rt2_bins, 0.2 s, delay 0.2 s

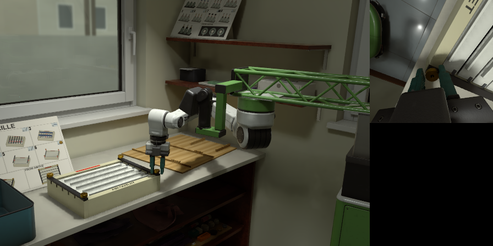R 695 128 92, 0 2 -100, 90 44 1, 31. Base. Camera -187 1331 678, 51 -82 -25, -84 -54 3

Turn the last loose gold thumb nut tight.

0 128 128 128 127 128 214 172 128 128 128
